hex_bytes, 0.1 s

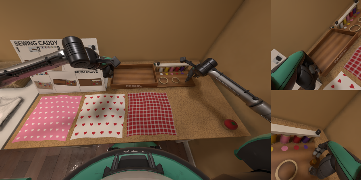R 361 454 417, 0 100 9, 61 -7 79, 37, tips 15 21 125, 23 73 125, 6 73 126, -10 40 66, -21 39 59. L -122 341 321, 0 100 0, -23 0 -97, 0, tips 21 -44 80, 17 -48 125, 6 -44 74, -10 -40 66, -22 -39 60. Base. Camera 1294, 0 82 57, 100 0 0

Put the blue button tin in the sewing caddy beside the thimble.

80C80F757800800800755800800800800800800800800800800800800800800800800800800800800800FFF800800800800800800800800800800800800800800800800800800
